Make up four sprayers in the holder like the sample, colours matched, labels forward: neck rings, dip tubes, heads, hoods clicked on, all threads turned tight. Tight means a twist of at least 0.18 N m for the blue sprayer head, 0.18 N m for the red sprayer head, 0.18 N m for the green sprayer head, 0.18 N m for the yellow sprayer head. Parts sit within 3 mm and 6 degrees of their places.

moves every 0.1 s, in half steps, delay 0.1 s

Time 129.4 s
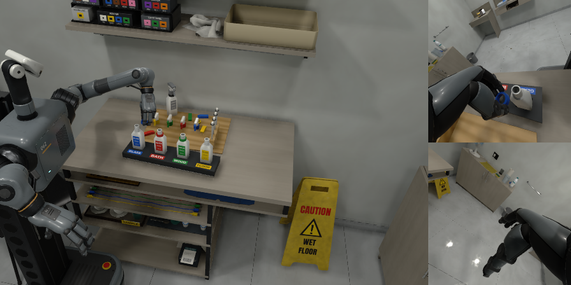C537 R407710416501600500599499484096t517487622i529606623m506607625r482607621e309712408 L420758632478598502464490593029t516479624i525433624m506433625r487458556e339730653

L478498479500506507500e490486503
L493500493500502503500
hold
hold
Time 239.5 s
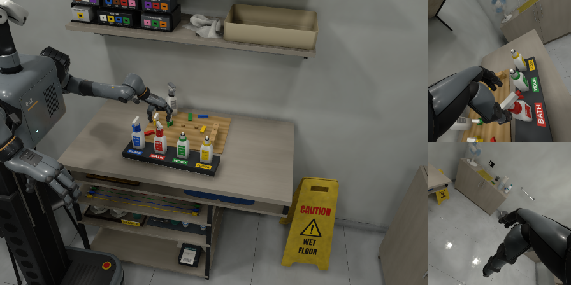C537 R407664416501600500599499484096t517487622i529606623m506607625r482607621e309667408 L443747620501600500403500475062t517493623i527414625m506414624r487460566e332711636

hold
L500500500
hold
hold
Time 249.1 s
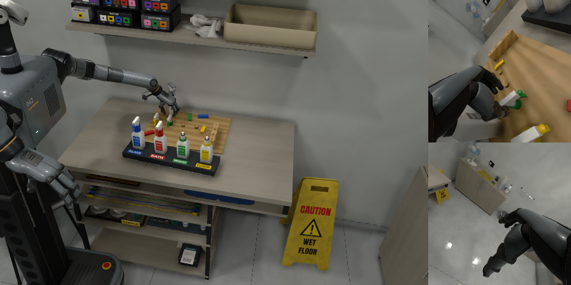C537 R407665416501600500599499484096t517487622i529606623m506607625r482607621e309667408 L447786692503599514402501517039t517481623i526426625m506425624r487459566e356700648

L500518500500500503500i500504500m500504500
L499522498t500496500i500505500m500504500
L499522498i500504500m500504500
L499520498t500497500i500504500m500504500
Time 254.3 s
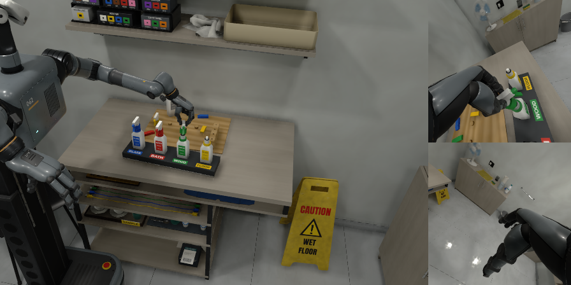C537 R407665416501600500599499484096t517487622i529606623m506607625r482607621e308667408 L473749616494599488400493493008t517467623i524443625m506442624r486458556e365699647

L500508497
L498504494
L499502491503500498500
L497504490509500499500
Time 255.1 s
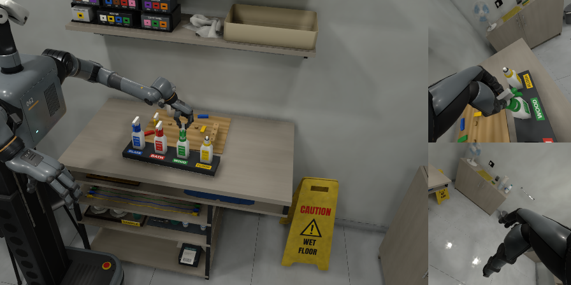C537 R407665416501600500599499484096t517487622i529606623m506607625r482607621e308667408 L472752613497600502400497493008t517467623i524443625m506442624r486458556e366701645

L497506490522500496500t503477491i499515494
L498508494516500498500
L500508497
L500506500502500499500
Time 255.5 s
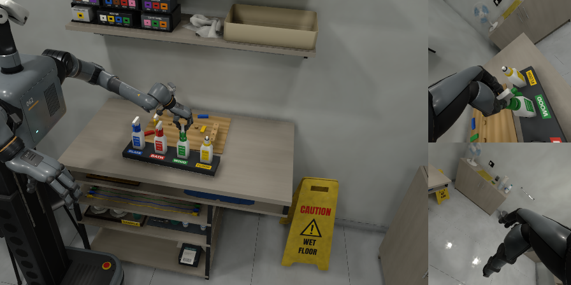C537 R407665416501600500599499484096t517487622i529606623m506607625r482607621e308667408 L472753612499599513400500493008t517467623i524443625m506442624r486458556e367703644

L500504500
hold
hold
hold
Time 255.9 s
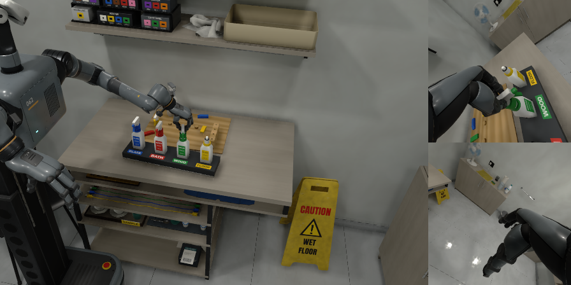C537 R407665416501600500599499484096t517487622i529606623m506607625r482607621e308667408 L472754612499599513400500493008t517467623i524443625m506442624r486458556e367703644

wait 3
Lt502480493i499513495m500510495
Lt501492498i500505498m500504498
Lt500501500i500499500m500499500
Lt500501500
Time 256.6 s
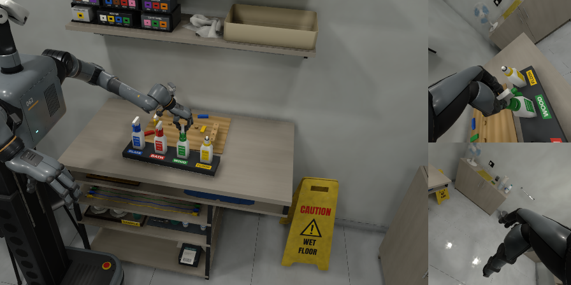C537 R407665416501600500599499484096t517487622i529606623m506607625r482607621e308667408 L472754612499599513400500493009t517468623i524443625m506442624r486458556e367703644

Lt500501500i500498500m500498500
Lt500501500i500498500m500498500
Lt500504500i500495500m500495500r500500501
Lt500511500i501488500m500489500r500501505
Lt500514500i502484500m500485500
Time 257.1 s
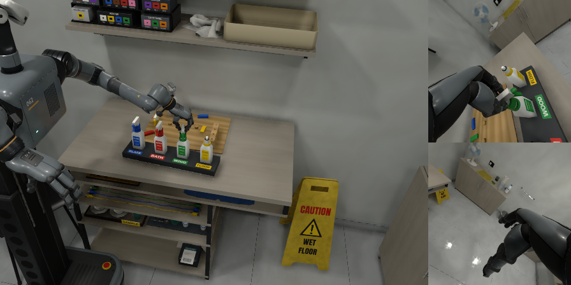C537 R407665416501600500599499484096t517487622i529606623m506607625r482607621e308667408 L472754612499599513400500493015t517471623i525439625m506439624r486458556e367703644

Lt500517500i502482500m500482500r500501505
Lt500515500i502484500m500483500r500501505
Lt500509500m500489500r500501505
hold
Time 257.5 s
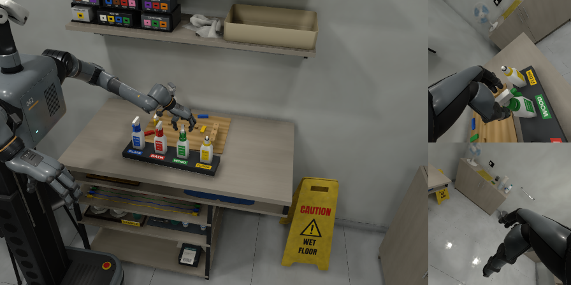C537 R407665416501600500599499484096t517487622i529606623m506607625r482607621e308667408 L472754612499599513400500493053t517489623i527419625m506419625r487459563e367703644

Lr500500502
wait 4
L498498501
hold
L500498503
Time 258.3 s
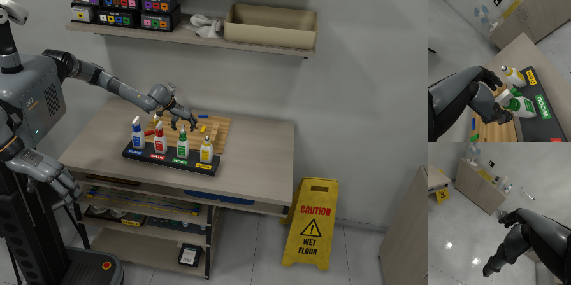C537 R407665416501600500599499484096t517487622i529606623m506607625r482607621e308667408 L472754612499599513400500493062t517493623i527414625m506414624r487460566e367703644

L499500508
L498500514
L497498520
L496498525e492484513
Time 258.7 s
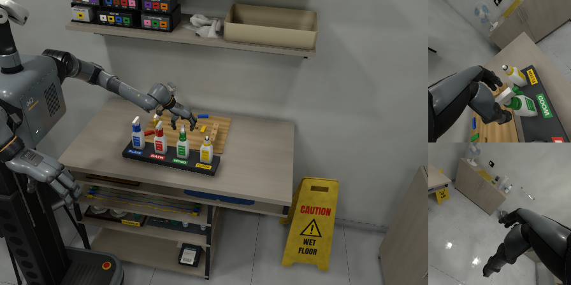C537 R407665416501600500599499484096t517487622i529606623m506607625r482607621e308667408 L472754613499599513400500493062t517493623i527414625m506414624r487460566e366703645

L495498531
L496498532
L512498531497492500500
L534500527494482499500
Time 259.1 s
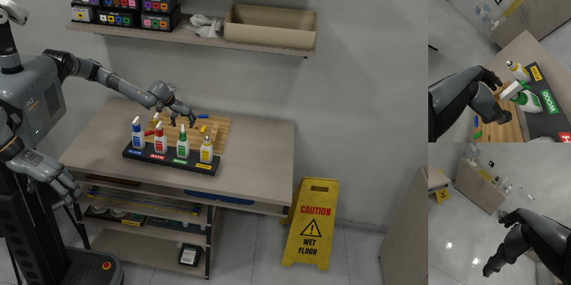C537 R407665416501600500599499484096t517487622i529606623m506607625r482607621e309667408 L471753620499599513400500492062t517493623i527414625m506414624r487460566e364700647

L555500515494478499500
L566500502494476499500
L564498479493476497500
L552500456493476497500
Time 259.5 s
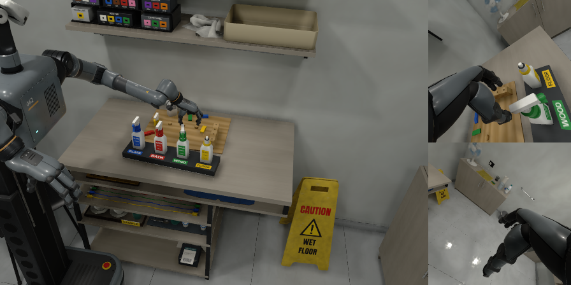C537 R407664417501600500599499484096t517487622i529606623m506607625r482607621e309667408 L481753623498600509402500478062t517493623i527414625m506414624r487460566e372703643

L524500441493478497500
L492498437492478496500
L461498452494476495500
L439500473495478496500
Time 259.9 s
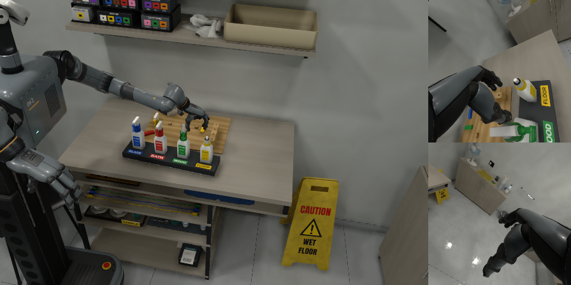C537 R407665416501600500599499484096t517487622i529606623m506607625r482607621e308667408 L487753611499600503408500462062t517493623i527414625m506414624r487460566e380709635

L431502503496486498500e446504517
L433504531e438490530
L454502555e444482532
L479502570t499501500e461480528
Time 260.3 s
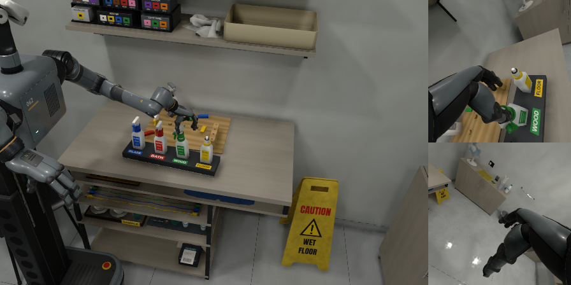C537 R407665416501600500599499484096t517487622i529606623m506607625r482607621e308667408 L474753611501600500413501451061t518492623i527414625m506414624r487460566e369711637

L510500569498500501500t499501500e491482519
L540500562e522486506
L564500535e549494492
L575500508e565500481
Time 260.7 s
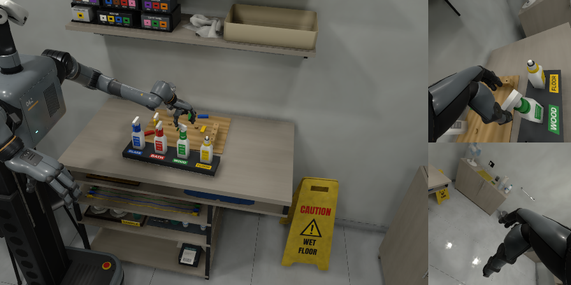C537 R407664417501600500599499484096t517487622i529606623m506607625r482607621e309667408 L474754625500600499413500451064t517494623i527414625m506414624r487460566e366707641

L567500474
L550498447t501498500
L520498429
L491500425
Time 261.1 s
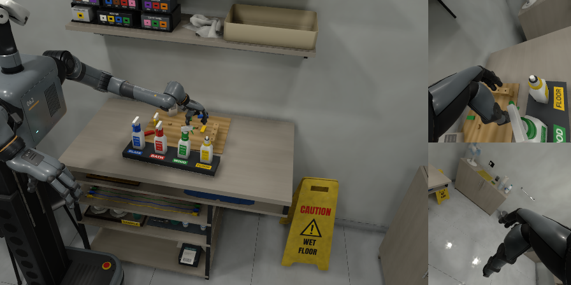C537 R407664417501600500599499484096t517487622i529606623m506607625r482607621e309667408 L488754621500600499413499451063t515494623i527414625m506414624r487460566e379709636

L460502440
L435502461
L425502495t501502500e441500525
L430502526e436488534
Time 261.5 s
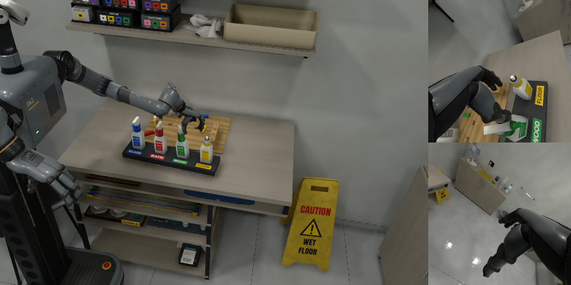C537 R407665416501600500599499484096t517487622i529606623m506607625r482607621e308667408 L481754608500600500413500451061t517491623i527414625m506414624r487460566e376712634

L452502554
L477500571t499502500
L510500572
L540500562t499500500
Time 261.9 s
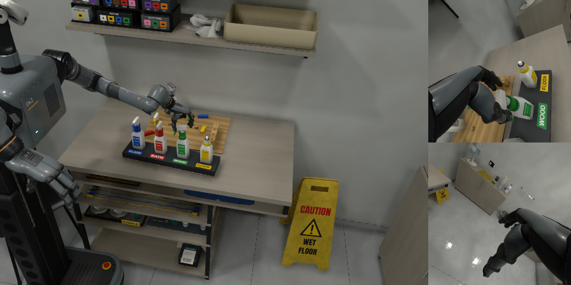C537 R407664416501600500599499484096t517487622i529606623m506607625r482607621e309667408 L471754618500600499413500451063t518493623i527414625m506414624r487460566e365709640

L566500537t499499500
L575500508t499498500
L567500474t499498500
L550500447t500497501
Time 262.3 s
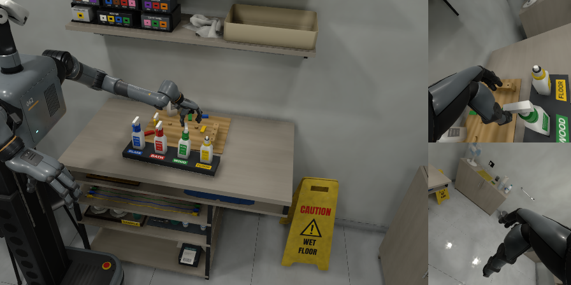C537 R407664417501600500599499484096t517487622i529606623m506607625r482607621e309667408 L484755626500600499413499451064t516495623i527414625m506414624r487460566e376708637

L520500432e533510474
L492500427t501498500e510512483
L482500447t502501500
L485498472
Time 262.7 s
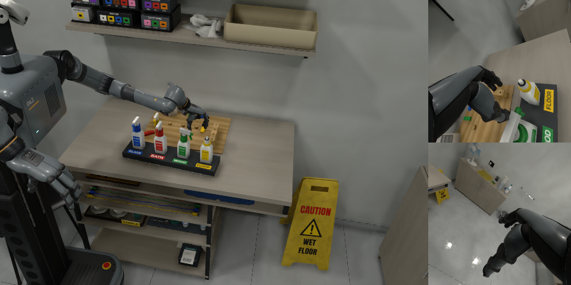C537 R407665416501600500599499484096t517487622i529606623m506607625r482607621e308667408 L488755614500600500413500451059t515490624i527414625m506414624r487460566e381710633

L497482500
L509464516
L496458518500508500500
L467468509500520500500
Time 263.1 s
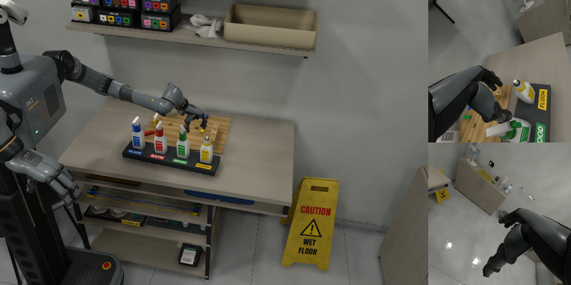C537 R407665416501600500599499484096t517487622i529606623m506607625r482607621e308667408 L487751611500600499413500451061t517492624i527414625m506414624r487460566e381710634

L445484502500528500500
L437498501500532500500
L444506501500528500500
L457508501500522500500
